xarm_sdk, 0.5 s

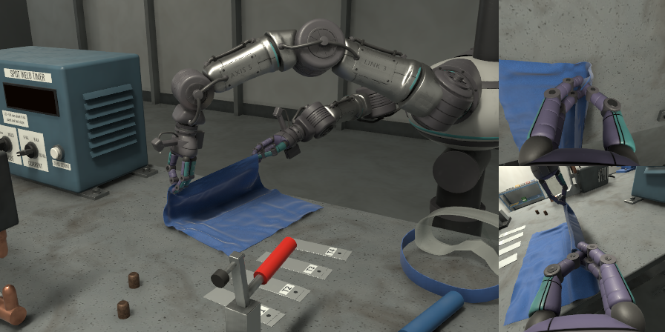R 345 271 939, 34 90 -28, 91 -39 -13, 0, tips 0 -1 96, 8 1 98, -8 -3 96. L 377 487 940, 16 12 -98, 97 -20 13, 0, tips 0 4 97, 8 -4 98, -8 1 98. Camera -191 1132 1272, 51 -79 -33, -84 -54 -2
right.set_servo_cartesian([345.2, 270.8, 939.0, -154.5, -72.1, 42.6])
right.set_gripper_position(0)
right.move_thumb(0.0, -0.6, 95.6)
right.move_index(7.6, 0.9, 98.2)
right.move_middle(-7.6, -2.9, 95.7)
left.set_servo_cartesian([377.3, 486.6, 940.5, 172.2, -8.7, 79.6])
left.set_gripper_position(0)
left.move_thumb(0.0, 3.9, 97.3)
left.move_index(7.6, -3.8, 98.2)
left.move_middle(-7.6, 1.0, 97.7)

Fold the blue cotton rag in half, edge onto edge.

right.set_servo_cartesian([285.6, 280.9, 940.7, -204.1, -73.7, 102.4])
right.set_gripper_position(4)
right.move_thumb(0.0, 12.8, 87.3)
right.move_index(7.6, -13.4, 90.1)
right.move_middle(-7.6, -11.4, 90.4)
left.set_servo_cartesian([321.6, 495.4, 941.7, 179.1, -0.7, 79.0])
left.move_thumb(0.0, -13.3, 87.2)
left.move_index(7.6, 11.5, 90.4)
left.move_middle(-7.6, 13.6, 90.5)
